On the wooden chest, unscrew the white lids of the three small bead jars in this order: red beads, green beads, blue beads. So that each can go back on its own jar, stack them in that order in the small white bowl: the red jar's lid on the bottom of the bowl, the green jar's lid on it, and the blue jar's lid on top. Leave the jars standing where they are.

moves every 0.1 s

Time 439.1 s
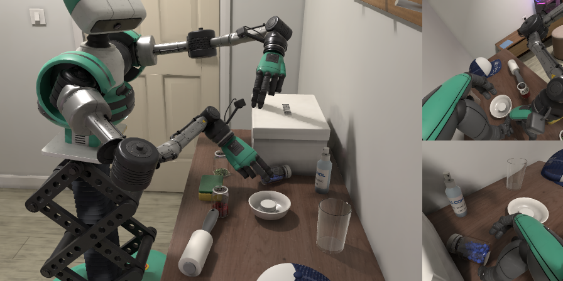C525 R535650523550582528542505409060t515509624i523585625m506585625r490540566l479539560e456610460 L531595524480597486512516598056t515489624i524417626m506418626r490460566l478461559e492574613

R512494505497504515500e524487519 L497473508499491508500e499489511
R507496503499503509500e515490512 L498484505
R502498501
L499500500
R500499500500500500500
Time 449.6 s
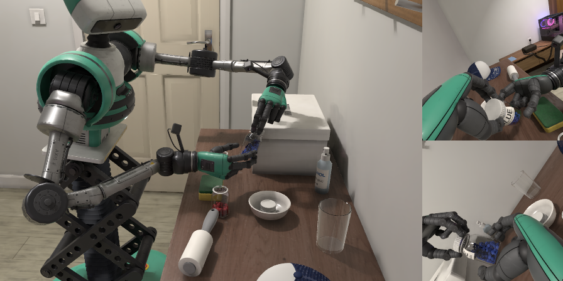C525 R520631517580499560560504420060t515509625i524585626m507585626r490541564l478540558e399637461 L531618525466589469509536593032t515477624i524431625m506429625r490457556l478458551e492593618

R489501496493509509500r500500502l501500501e492504506 L499504499502502497500
R496508500491509511500e500512514 L500514498505506492500
R502514503490507512500e507514515 L500522496508510487500
R504517503490506513500e513511510 L500525495510511486500
R504517501490504514500 L500524495510511485500
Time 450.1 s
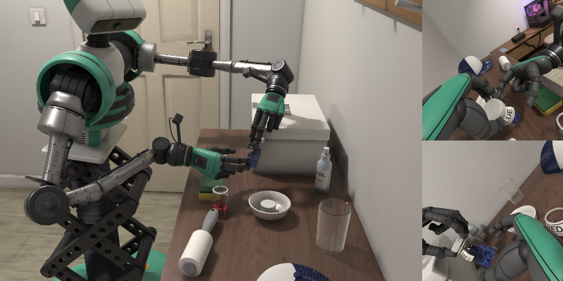C525 R518637517585523548549501413064t515507625i524587626m506587626r490541566l479539559e399641466 L531626524476595481524524594032t515477624i524431625m506429625r490457556l478458551e492591613

R504518501491501514500 L500524495510511485500
R506517501491499513500 L499523496509511485500
R509516503493498512500 L498520496509511486500
R509512503495498509500 L499516498507509488500
L500511499
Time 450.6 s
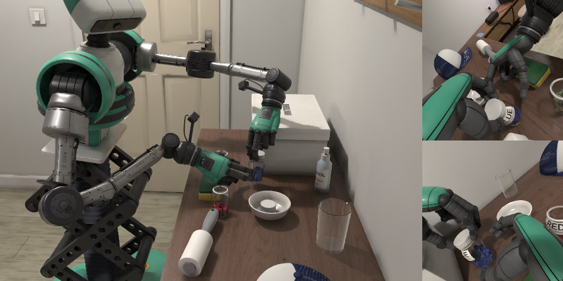C525 R522646517577546544549500413065t515507625i524587626m506587626r490541566l479539559e408642466 L532637523498600499544502590032t515477624i524431625m506429625r490457556l478458551e491590605

R501501501499499501500 L500507500
L499503500501500500500
Le500496500
hold
hold
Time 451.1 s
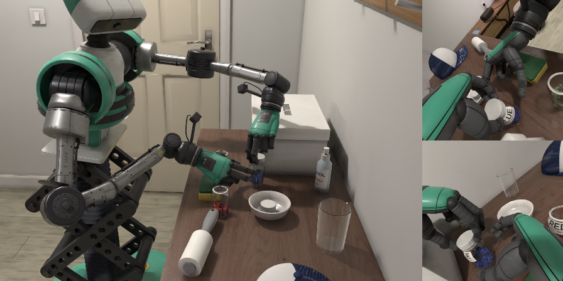C525 R522646518576547544550500413065t515507625i524587626m506587626r490541566l479539559e408642466 L532639523500600501546499589032t515477624i524431625m506429625r490457556l478458551e491589605

hold
hold
L500499500
hold
hold
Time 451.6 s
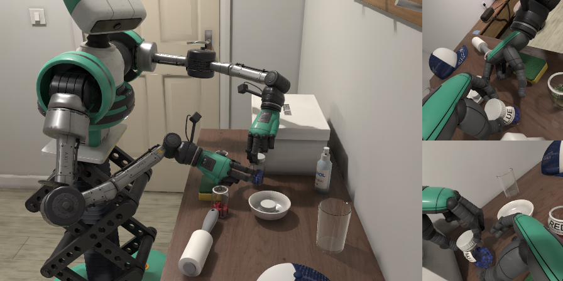C525 R522646518577547544550500413065t515507625i524587626m506587626r490541566l479539559e408642466 L532639523500600500546500589032t515477624i524431625m506429625r490457556l478458551e491589605

L500503499500502500500
L499506499500503500500
L499506499500503500500
L500504500t501483496i499509498m500508498
Lt500494499i500503499m500503499
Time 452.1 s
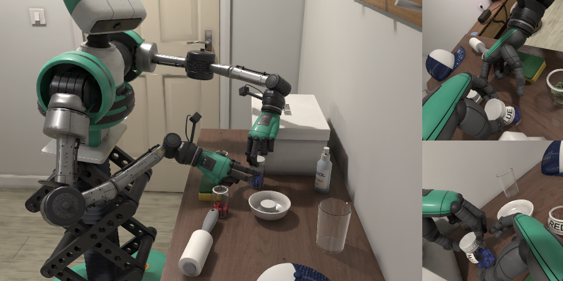C525 R522646517577547544550500413065t515507625i524587626m506587626r490541566l479539559e408642466 L532641523500600500548500587032t515477624i524431625m506429625r490457556l478458551e490590603

Lt500501500i500499500m500499500
Lt500501500i500499500m500499500
Lt500501500i500498500m500498500
Lt500502500i500498500m500498500
Lt500505500i500493500m500494500r500501501l500501501
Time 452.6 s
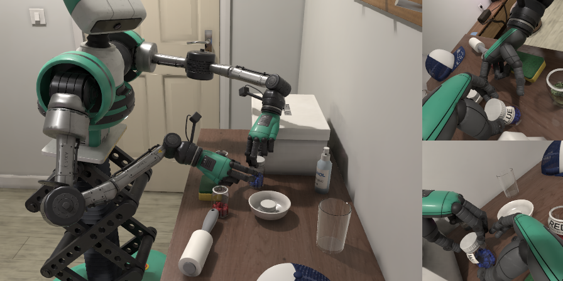C525 R522646518577547544550500413065t515507625i524587626m506587626r490541566l479539559e408642466 L532641523500600500548500587037t515480624i524429625m506426625r490457556l478458551e490590603

Lt500507500i500492500m500494500r500500503l501503503
Lt500505500r500501504l501502505
Lr500501503
L500500500500497500500r500503504
L500500500500483500500r500502504l500500502
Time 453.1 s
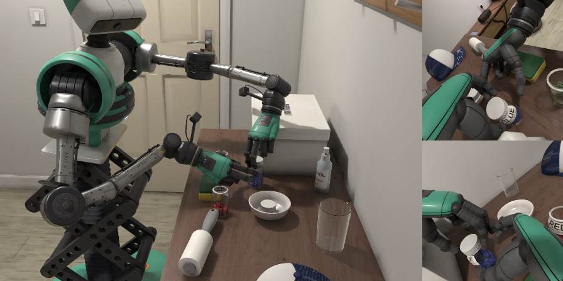C525 R522646518577547544550500413065t515507625i524587626m506587626r490541566l479539559e408642466 L532641523500600500547500588051t515486624i524421625m506420625r490459561l479461556e491591603

L499500501500466500500r500502503
L499499502499456500500r500500502l500500502e506489551
L498498502499453500500r500500502
L499498501499453500500l501500502
L499499499499454500500
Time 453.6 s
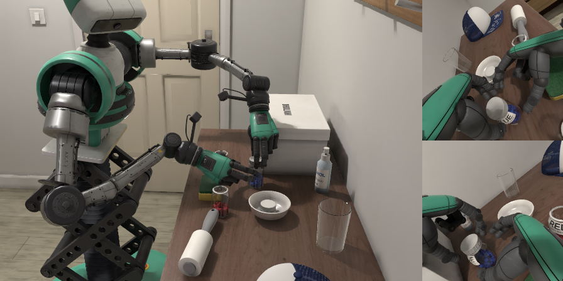C525 R522646518577547544550500413065t515507625i524587626m506587626r490541566l479539559e408642466 L532641523500600501480499598051t515486624i524421625m506420625r490460565l479461558e493584622

L499499499499455500500e499474504
L499498500500455500500e500492496
L500498500500453500500
R500499500 L501498500499450500500
L500499500500450500500
